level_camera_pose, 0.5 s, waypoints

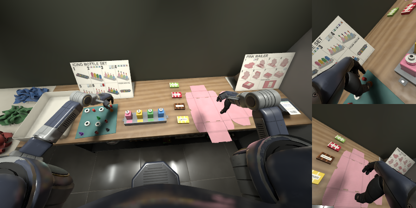R 372 494 334, 0 100 0, 18 0 98, 68, tips 15 5 125, 24 88 125, 6 89 125, -10 41 66, -21 39 60. L -318 603 412, 0 100 0, -23 -1 -97, 18, tips 15 -24 124, 15 -70 125, 6 -44 72, -10 -40 65, -22 -39 58. Base. Camera 711, 0 82 57, 100 0 0
R593624334500600500518500598068t500500500i500500500m500500500r500500500l500500500 L420651353500600500477499403018t500500500i500500500m500500500r500500500l500500500 B500500500

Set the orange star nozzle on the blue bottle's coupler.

R593623333500600500518500598068 L412664357500600500452500412017m500501502l500500501
